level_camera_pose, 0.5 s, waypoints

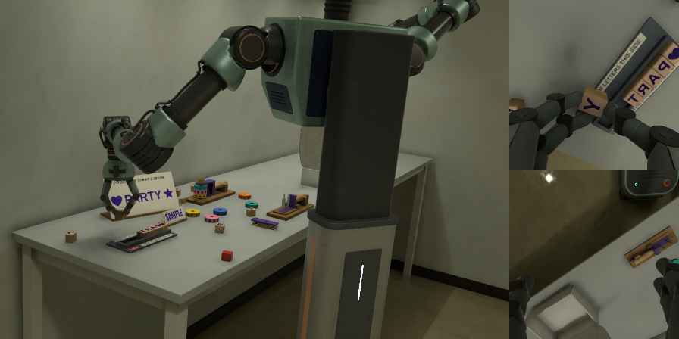R 437 188 1969, 0 100 0, -90 0 -44, 126, tips 0 -75 146, 12 74 147, -12 74 147. L -346 496 1524, 8 100 -5, 100 -8 2, 16, tips 0 18 145, 12 -20 147, -12 -11 145. Base. Camera 1346, 2 22 97, 100 -8 0
R609547742500600500410500456126t500500500i500500500m500500500 L414624631508600495600492502016t500500500i500500500m500500500 B500500500

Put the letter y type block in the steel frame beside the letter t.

L426628621514599492596484477001t500493497i500512496
